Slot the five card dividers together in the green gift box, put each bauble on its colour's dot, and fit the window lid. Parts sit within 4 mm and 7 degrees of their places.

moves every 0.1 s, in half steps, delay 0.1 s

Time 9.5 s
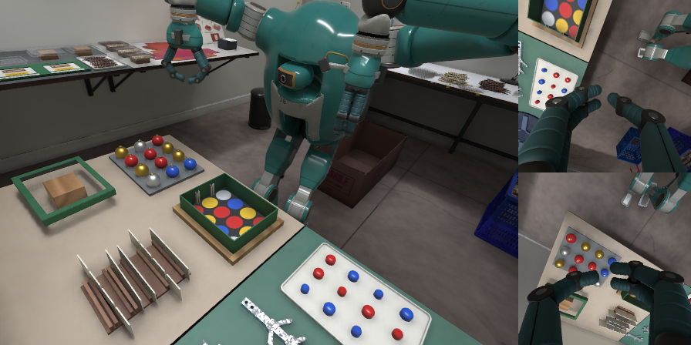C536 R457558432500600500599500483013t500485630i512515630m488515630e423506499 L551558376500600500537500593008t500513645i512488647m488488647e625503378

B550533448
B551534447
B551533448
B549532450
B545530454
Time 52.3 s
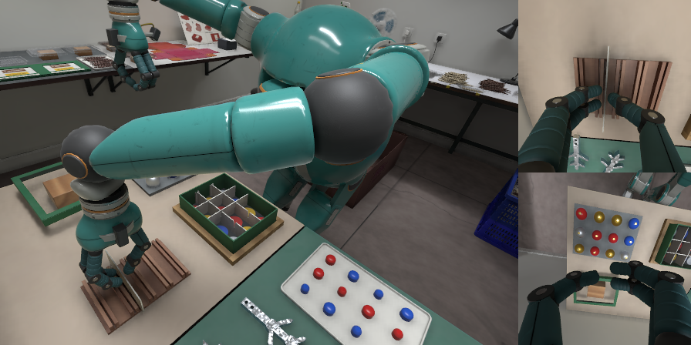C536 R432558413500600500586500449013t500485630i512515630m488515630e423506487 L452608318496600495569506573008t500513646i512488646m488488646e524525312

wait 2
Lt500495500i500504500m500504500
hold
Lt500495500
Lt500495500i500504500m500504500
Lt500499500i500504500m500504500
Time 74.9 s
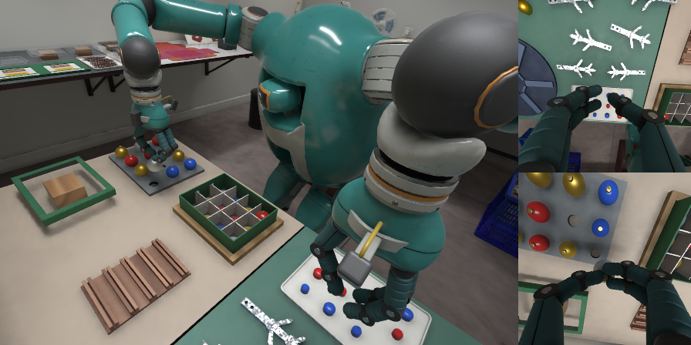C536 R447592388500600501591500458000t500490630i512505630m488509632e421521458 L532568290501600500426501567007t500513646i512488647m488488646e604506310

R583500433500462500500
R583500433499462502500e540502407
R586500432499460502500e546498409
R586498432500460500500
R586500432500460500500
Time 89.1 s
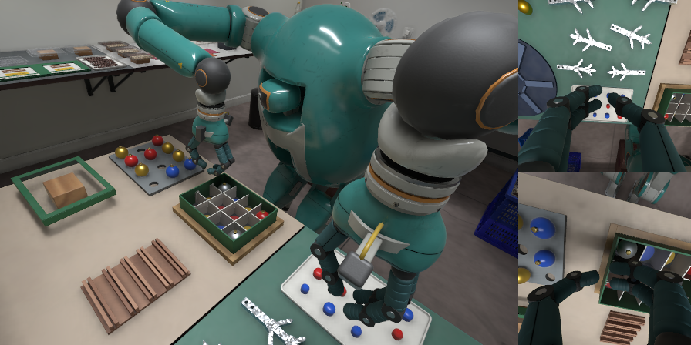C536 R476598389495600498589504455012t500485630i512514631m488514630e428524439 L532568290501600500426501567007t500513646i512488647m488488646e604506310

R402502534501504498500
R402502534501504498500
R403502535501502498500
R402500534501502498500
R402500534501504498500
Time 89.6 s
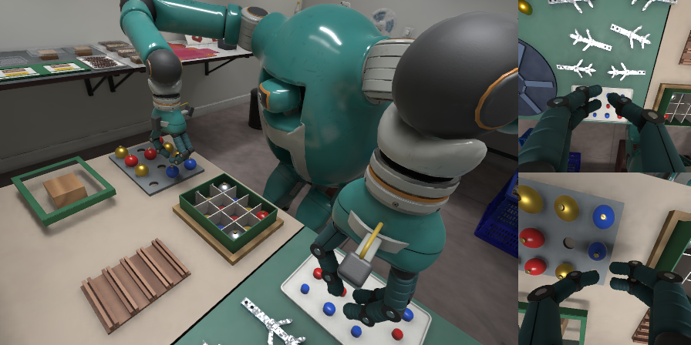C536 R450599398497600499588502452012t500485630i512514631m488514630e421522462 L532568290501600500426501567007t500513646i512488647m488488646e604506310

R402500534501504498500
R405502533502502497500
R407502533501502498500e501492546
R420508530501502498500
R442520521
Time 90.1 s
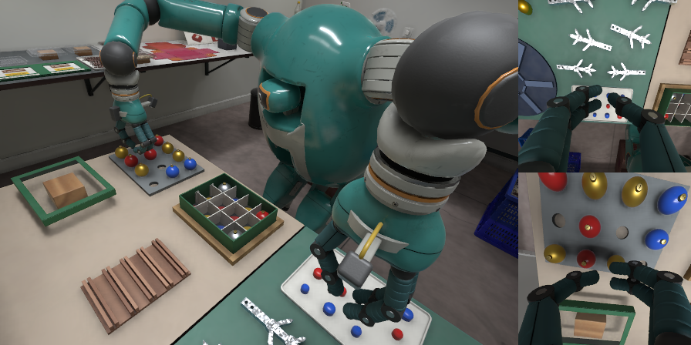C536 R424599407500600500587500450012t500485630i512514631m488514630e420522478 L532568290501600500426501567007t500513646i512488647m488488646e604506310

R466530512500502500500
R485532504
R497528500500500500500
R501518498
R500510500
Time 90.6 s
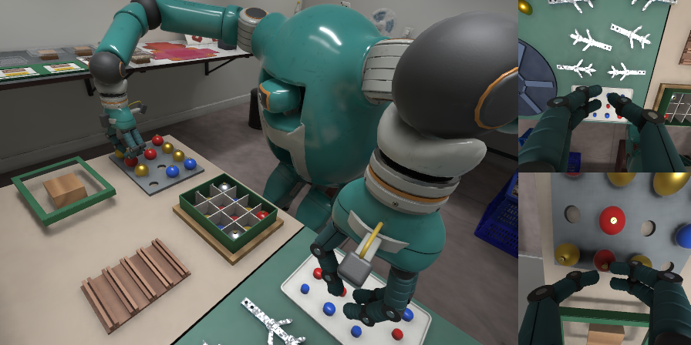C536 R418606409501600500586499449012t500485630i512514631m488514630e420525481 L532568290501600500426501567007t500513646i512488647m488488646e604506310

hold
R502502501
hold
hold
R502504501t500506499i500494499m500495500
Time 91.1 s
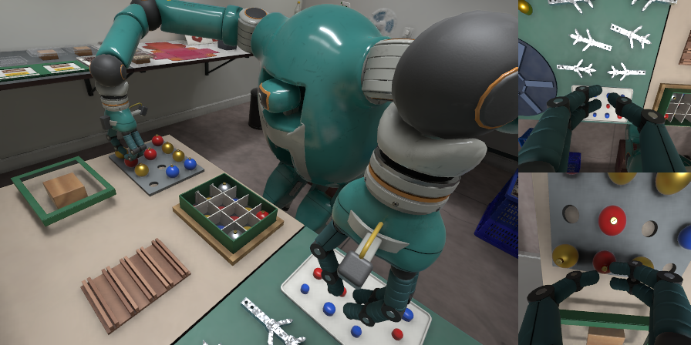C536 R418607409500600500586500449012t500485630i512514631m488514630e419526480 L532568290501600500426501567007t500513646i512488647m488488646e604506310

R503508500
Rt500505500i500495500m500495500
R500502500t500504500i500495500m500495500
Rt500498500i500500501m500495500
Rt500499500i500499500m500498500
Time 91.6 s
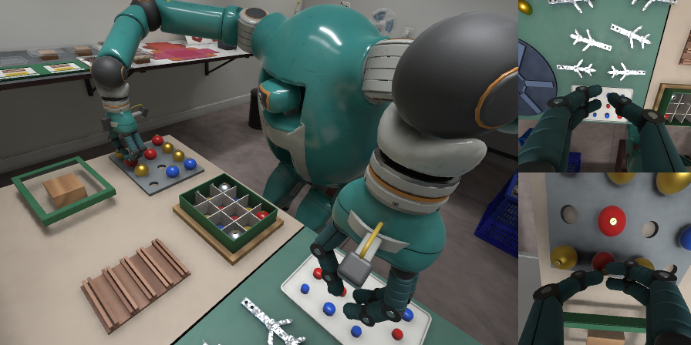C536 R418608409500600500586500449002t500490630i512509631m488508631e419526480 L532568290501600500426501567007t500513646i512488647m488488646e604506310

Rt500501498i500498498m500500499
Ri500498499
Rt500502499i500498499m500500499
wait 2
R500498500
R500490500
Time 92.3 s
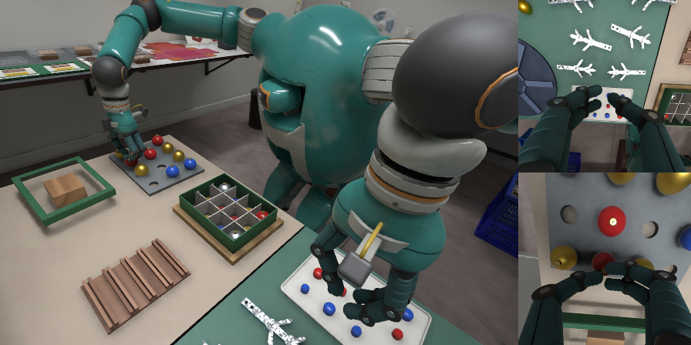C536 R418608409500600500586500449001t500489629i512509630m488507630e419526480 L532568290501600500426501567007t500513646i512488647m488488646e604506310

R500478500
R500462500
R500454500
R498458499
R500470500
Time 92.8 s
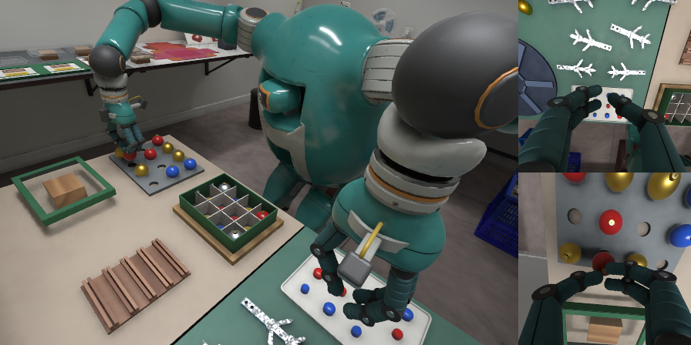C536 R418601409500600500586500449001t500489629i512509631m488507630e420523482 L532568290501600500426501567007t500513646i512488647m488488646e604506310

R500486500
hold
hold
hold
R500486500e501486498
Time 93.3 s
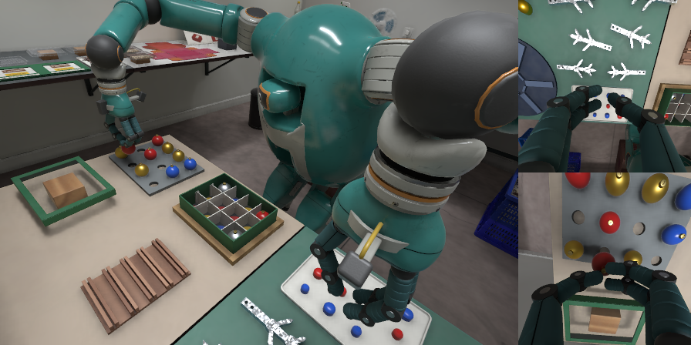C536 R418597409500600500586500449001t500489629i512509631m488507630e420521482 L532568290501600500426501567007t500513646i512488647m488488646e604506310

R504476495
R519476484500496500500
R540484470500492500500
R559492455500488500500
R573498443499484502500
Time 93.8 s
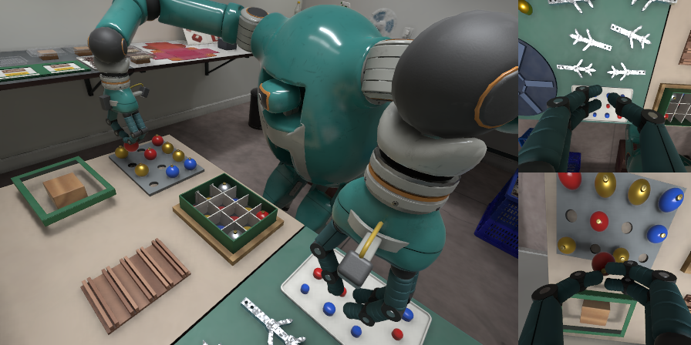C536 R424592405500600500588500453001t500489629i512509631m488507630e420519479 L532568290501600500426501567007t500513646i512488647m488488646e604506310

R580498437499484502500e504502425
R583498437499484502500e509498419
R583500437499484502500
R583502437500482500500
R584500435500482500500
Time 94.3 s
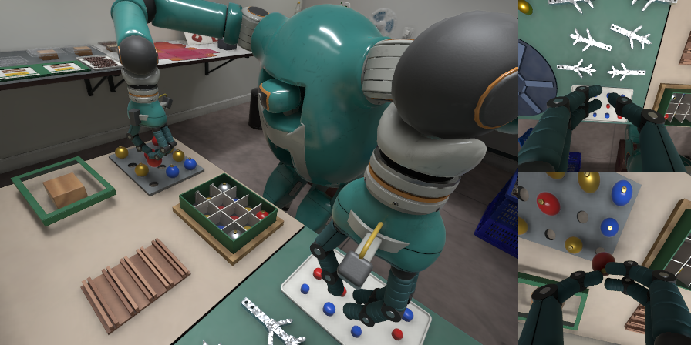C536 R446592388499600500594501467001t500489629i512509631m488507630e421519460 L532568290501600500426501567007t500513646i512488647m488488646e604506310

R584498435497484500500
R581498439497484500500e533500420
R577500441499484502500e539498419
R565506451499486502500e536504432
R549516465500490500500e527512450
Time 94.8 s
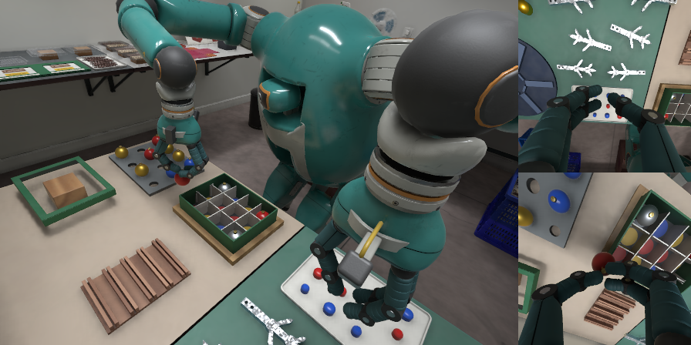C536 R467592372497600499598502482001t500489629i512509631m488507630e429520437 L532568290501600500426501567007t500513646i512488647m488488646e604506310

R526520479498494499500
R510526493
R501526498
R500528500
R499528502
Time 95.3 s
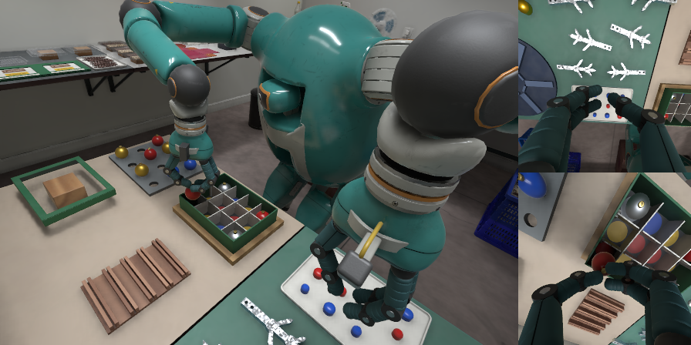C536 R472598368498600498599502485001t500489629i512509631m488507630e433524430 L532568290501600500426501567007t500513646i512488647m488488646e604506310

R499528502
R500526500
R502524501
R500516500
R500506500
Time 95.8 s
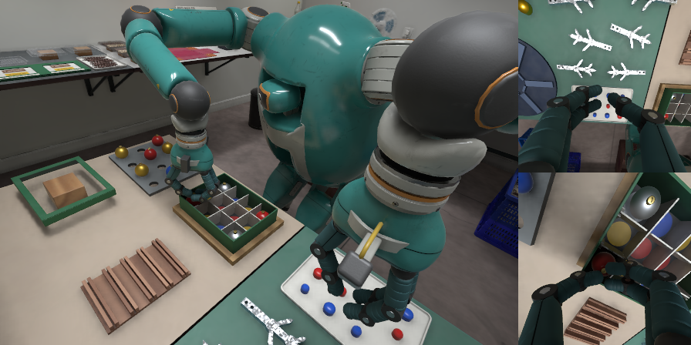C536 R472605368498600498599502485001t500489629i512509631m488507630e433529430 L532568290501600500426501567007t500513646i512488647m488488646e604506310

hold
hold
Rt500501500
Ri500499500
Rt500499500i500501500m500501500
Rt500498500i500503500m500503500
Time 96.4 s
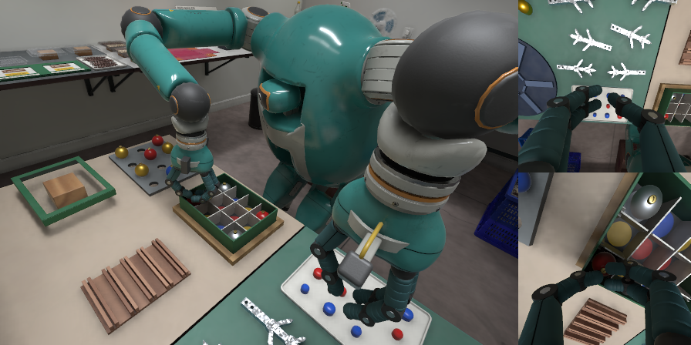C536 R472605368498600498599502485001t500489629i512509631m488507630e433529430 L532568290501600500426501567007t500513646i512488647m488488646e604506310

Rt500496500i500504500m500504500
Rt500496500i500505500m500506501
Rm500505501
Rm500504501
hold
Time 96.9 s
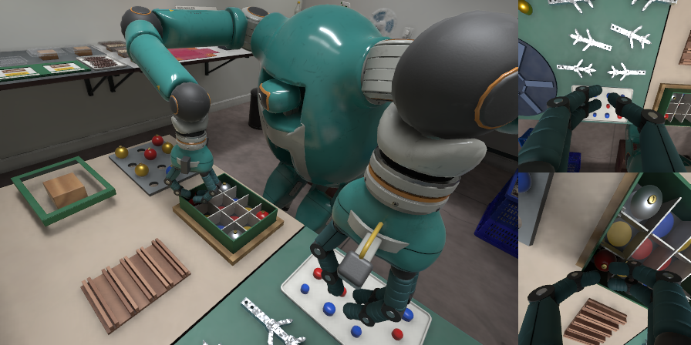C536 R472605368498600498599502485010t500485629i512514631m488512630e433529430 L532568290501600500426501567007t500513646i512488647m488488646e604506310

hold
R500498500
R500488500
R499474502
R494468511502502501500
R490470527502506501500
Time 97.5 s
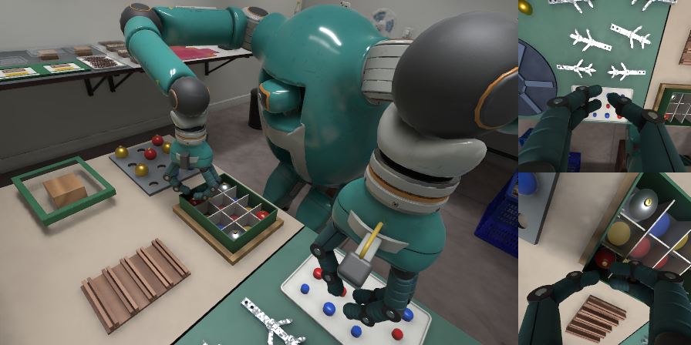C536 R472602368498600498599502485012t500485629i512514631m488514631e433528430 L532568290501600500426501567007t500513646i512488647m488488646e604506310

R480480553501510498500e473478545
R473492572500514497500e465482566
R466500585501518498500
R464500591501518498500
R463502595501518498500
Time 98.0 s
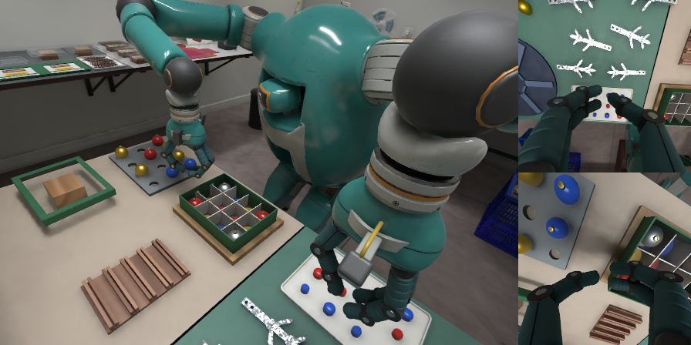C536 R465598386498600499596501473012t500485629i512514631m488514631e426523444 L532568290501600500426501567007t500513646i512488647m488488646e604506310

R464500593501518498500
R464500593501518498500
R463500592501518498500e490484600
R464500591503518500500e496482602
R466502585503518500500e503486595
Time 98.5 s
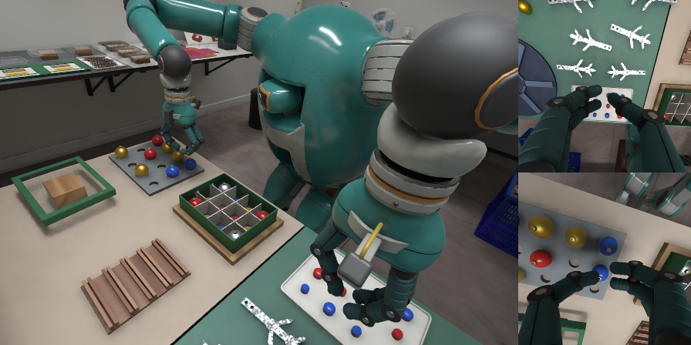C536 R456599411500600499590500457012t500485629i512514631m488514631e420521471 L532568290501600500426501567007t500513646i512488647m488488646e604506310

R475514564501514498500
R485530544501508498500
R492532521
R498530506
R500524500
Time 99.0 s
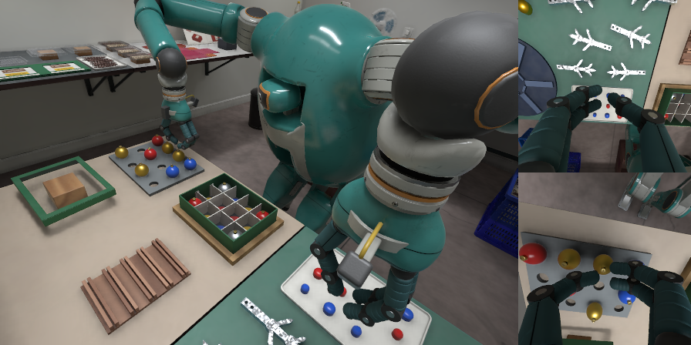C536 R451604424501600500586499450012t500485629i512514631m488514631e421521488 L532568290501600500426501567007t500513646i512488647m488488646e604506310

R500516500
hold
hold
hold
R500504500t500506500i500495500m500495500
R499510502
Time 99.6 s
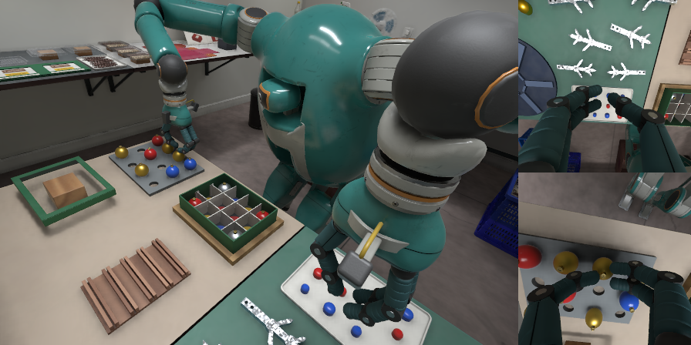C536 R451607424500600500586500450012t500485629i512514631m488514631e420523487 L532568290501600500426501567007t500513646i512488647m488488646e604506310

Ri500495500m500495500
Rt500504500i500495500m500495500
Rt500498500i500495500m500495500
Ri500495500m500500499
Rt500501498i500500499m500498498
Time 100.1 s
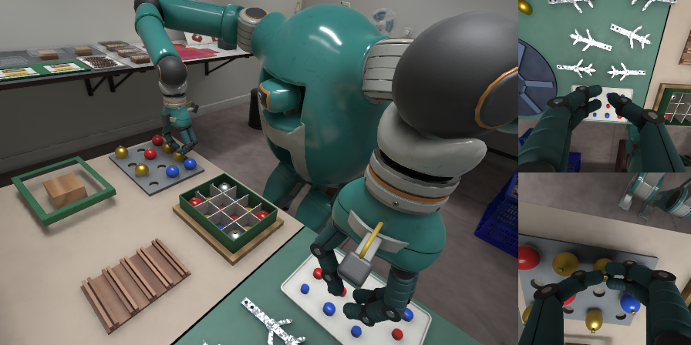C536 R451608424500600500586500450001t500490630i512508631m488509631e420524487 L532568290501600500426501567007t500513646i512488647m488488646e604506310

R500502503i500501499m500500499
Rt500503499i500501499m500498499
R500500500
Rt500502500
R500498500
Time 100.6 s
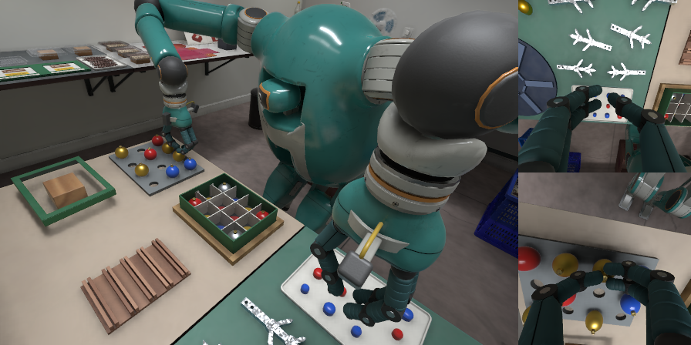C536 R451608424500600500586500450001t500490629i512507630m488509630e420524487 L532568290501600500426501567007t500513646i512488647m488488646e604506310

R500490500
R500478500
R500464500m500497499
R498454499t500501499m500499500
R498458499i500499500
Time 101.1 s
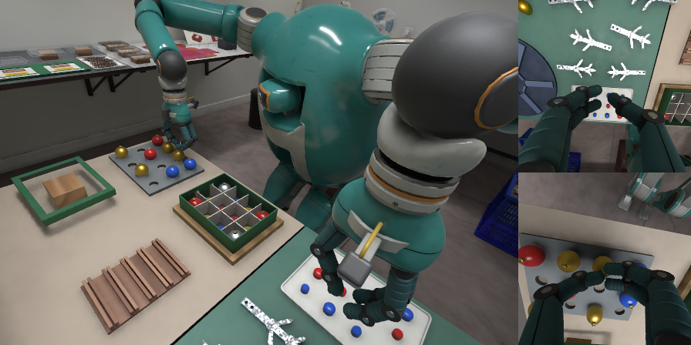C536 R451604424500600500587500450000t500491629i512507630m488507630e421521488 L532568290501600500426501567007t500513646i512488647m488488646e604506310

R500470500
hold
R500496500
Rt500501500m500499500
hold
hold
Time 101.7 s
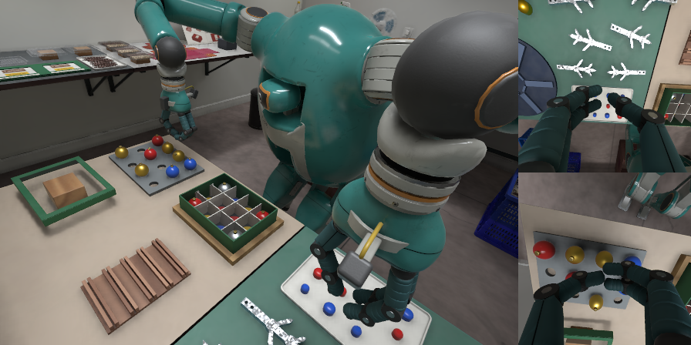C536 R451597424500600500586500450000t500492628i512506630m488506630e421518490 L532568290501600500426501567007t500513646i512488647m488488646e604506310

R500508500t500498500i500502500m500502500
R499518502t500495501i500506501m500506501
R499530502t500493501i500508501m500508501
R500536500t500494501m500507501e496512492
R501532498
R500522500m500502500
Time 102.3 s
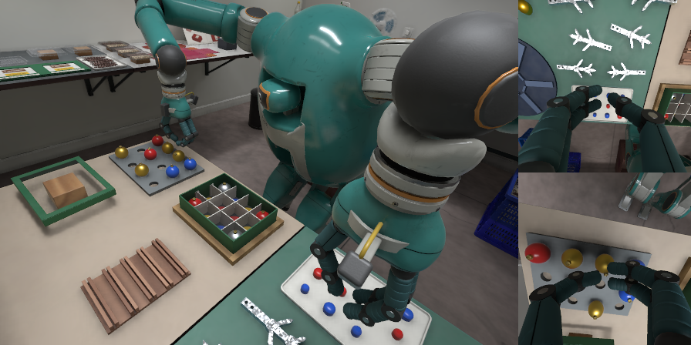C536 R451603424500600500586500450009t500486629i512512631m488512631e421521488 L532568290501600500426501567007t500513646i512488647m488488646e604506310

R500516500
R500512500
R500506500
R500502500
hold
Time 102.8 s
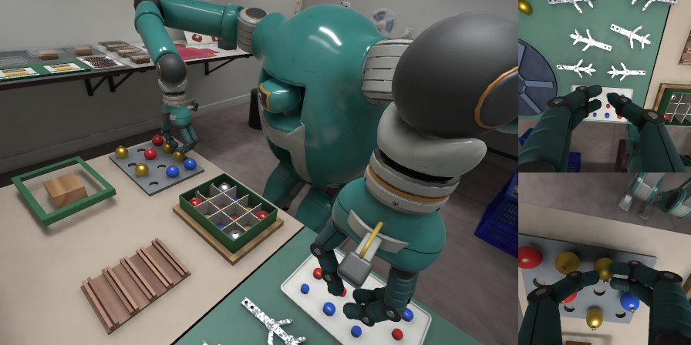C536 R451607424500600500586500450012t500485629i512514631m488514631e420523487 L532568290501600500426501567007t500513646i512488647m488488646e604506310

hold
R500488500
R500476500
R498460499
R500452500
R500456500
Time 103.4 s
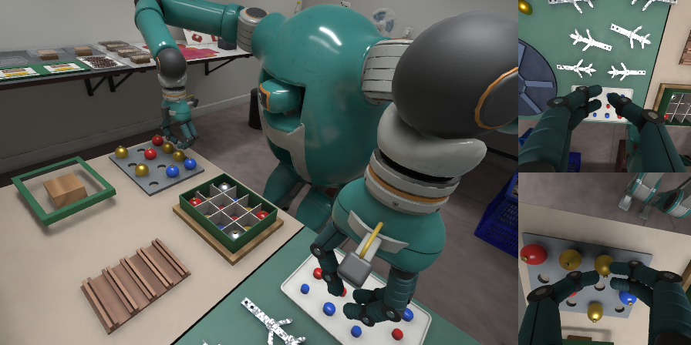C536 R451602424500600500586500450012t500485629i512514631m488514631e421520489 L532568290501600500426501567007t500513646i512488647m488488646e604506310

R500468500
R500484500
hold
R500500500
hold
Ri500501500
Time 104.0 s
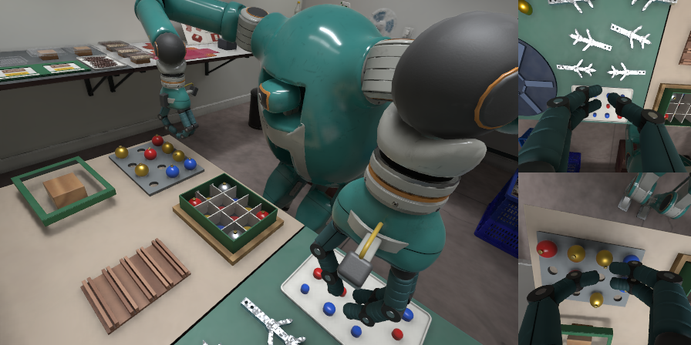C536 R451595424500600500587500450012t500485629i512514631m488514631e422516490 L532568290501600500426501567007t500513646i512488647m488488646e604506310

Rt500493507i500507506m500507506
Rt500476516i500525515m500525515
Rt500456518i500541517m500541517
Rt500450510i500548510m500548510
Rt500462502m500535503
Rt500478497
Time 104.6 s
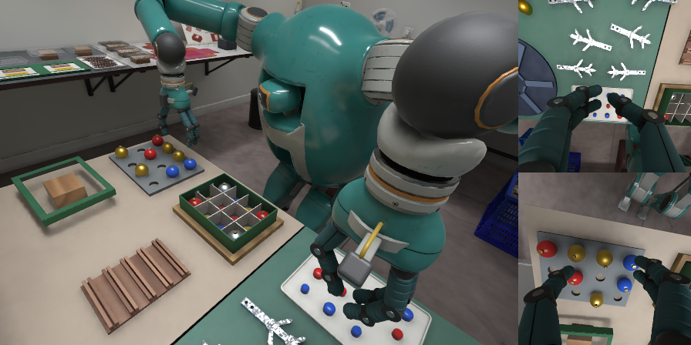C536 R451595424500600500586500450102t500439648i512558649m488558649e422516490 L532568290501600500426501567007t500513646i512488647m488488646e604506310

Ri500511498m500511498
Rt500497499
Rt500504499i500497499m500498499
R497500498t500512500i500489500m500489500
R493500492i500488500
